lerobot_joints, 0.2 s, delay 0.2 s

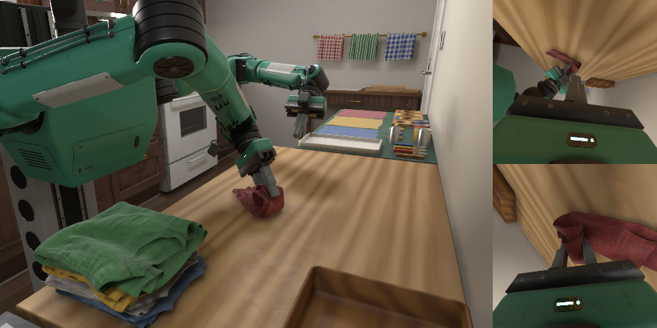R joints 108 -12 -115 99 -103 91 52, 508 101 34, 56 -34 -76, -65 39 -65, 27. L joints 109 79 -111 109 -40 66 -72, 500 318 134, 0 -77 -64, 100 1 0, 0. Torso joints 502. Base. Camera 773 -576 352, -41 85 -32, 90 43 -1
{"right_j1.pos": 107.9, "right_j2.pos": -11.7, "right_j3.pos": -114.7, "right_j4.pos": 99.2, "right_j5.pos": -103.3, "right_j6.pos": 91.0, "right_j7.pos": 51.6, "right_grip.pos": 25, "left_j1.pos": 109.3, "left_j2.pos": 78.7, "left_j3.pos": -110.7, "left_j4.pos": 108.6, "left_j5.pos": -39.9, "left_j6.pos": 65.7, "left_j7.pos": -72.2, "left_grip.pos": 0, "t1.pos": 501.5, "forward.pos": 0.0, "left.pos": 0.0, "turn_left.pos": 0.0}

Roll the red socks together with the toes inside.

{"right_j1.pos": 105.5, "right_j2.pos": -5.4, "right_j3.pos": -109.2, "right_j4.pos": 98.8, "right_j5.pos": -96.3, "right_j6.pos": 85.0, "right_j7.pos": 44.8, "right_grip.pos": 33, "left_j1.pos": 109.4, "left_j2.pos": 78.7, "left_j3.pos": -110.7, "left_j4.pos": 108.6, "left_j5.pos": -39.9, "left_j6.pos": 65.8, "left_j7.pos": -72.2, "left_grip.pos": 0, "t1.pos": 500.9, "forward.pos": 0.0, "left.pos": 0.1, "turn_left.pos": 0.0}
